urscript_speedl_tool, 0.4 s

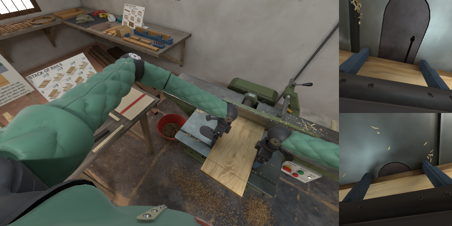R 471 730 314, 1 100 -1, -59 0 -81, 110. L 286 731 450, -1 100 0, 58 0 81, 110. Base. Head 16 49. Camera 1581, 0 76 65, 100 1 0

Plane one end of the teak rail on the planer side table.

speedl(in_tool([-0.084, -0.001, 0.000, 0.00, 0.00, 0.00]), a=5) # right
rq_move(1) # right
speedl(in_tool([0.084, 0.001, 0.000, 0.00, 0.00, 0.00]), a=5) # left
rq_move(0) # left
set_base([0.000, 0.000, 0.000])
set_head([0.00, 0.00])
